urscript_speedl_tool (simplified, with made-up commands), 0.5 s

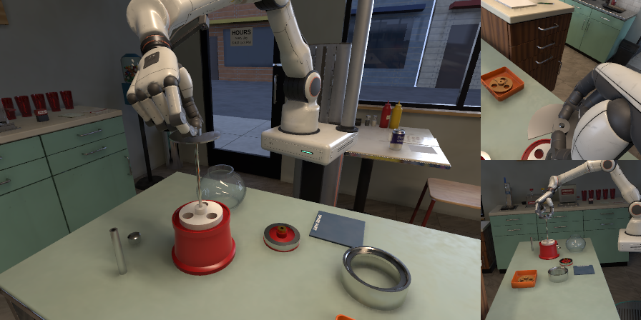R -92 152 511, 38 92 -6, -7 -3 -100, 8, tips 24 45 155, 25 85 157, 9 64 89, -15 61 79, -31 60 72. Base. Camera 450, 0 38 93, 100 1 0

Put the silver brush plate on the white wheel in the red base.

speedl(in_tool([-0.051, -0.002, 0.119, -0.01, -0.01, 0.01]), a=5)
rq_move(255)
set_thumb([0.000, 0.000, 0.000])
set_index([0.000, 0.000, 0.000])
set_middle([0.000, 0.000, 0.000])
set_ring([0.000, 0.000, 0.000])
set_little([0.000, 0.000, 0.000])
set_base([0.000, 0.000, 0.000])
